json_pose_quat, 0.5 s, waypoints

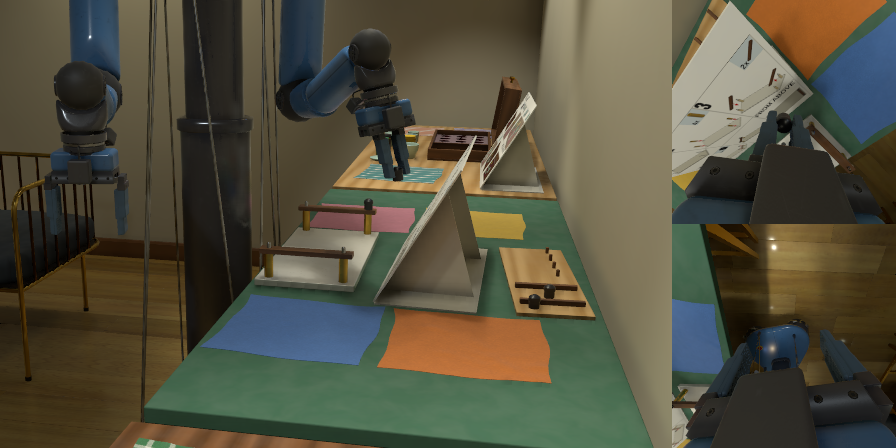R 527 -142 992, 0 0 -100, 0 -100 0, 94. L 334 375 1049, 12 24 -96, 35 -92 -18, 21. Base. Camera 1809 190 1338, -97 5 -26, 5 100 2
{"right": {"position": [0.527, -0.142, 0.992], "rotation": [0.000, 1.000, 0.000, 0.000], "gripper": 0.094}, "left": {"position": [0.334, 0.375, 1.049], "rotation": [0.107, -0.976, -0.173, -0.079], "gripper": 0.021}, "base": [0.000, 0.000, 0.000]}

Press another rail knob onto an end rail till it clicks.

{"left": {"position": [0.296, 0.291, 0.949], "rotation": [0.026, -0.961, -0.266, -0.064], "gripper": 0.000}}
